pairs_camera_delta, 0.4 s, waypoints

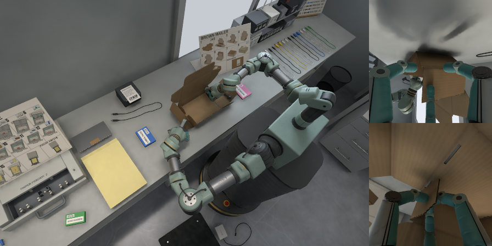R 167 -188 1440, -37 13 92, -77 51 -38, 0, tips 0 -13 131, 2 3 132, -8 2 132. L -11 28 1260, 26 -37 89, -95 6 30, 58, tips 0 37 138, 32 -19 138, -32 -18 138. Base. Camera 1190, 12 -47 -87

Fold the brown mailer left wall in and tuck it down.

R: position x=-1 y=+6 z=+7 rotation rx=-0.4 ry=+0.2 rz=-0.5 grip=+13 thumb thumb_x=+0 thumb_y=+16 thumb_z=-12 index index_x=-21 index_y=-14 index_z=-24 middle middle_x=+23 middle_y=-11 middle_z=-23 | L: position x=+53 y=-22 z=+20 rotation rx=+0.7 ry=+0.7 rz=-0.2 grip=+1 thumb thumb_x=+0 thumb_y=+0 thumb_z=+0 index index_x=+0 index_y=+0 index_z=+0 middle middle_x=+0 middle_y=+0 middle_z=+0
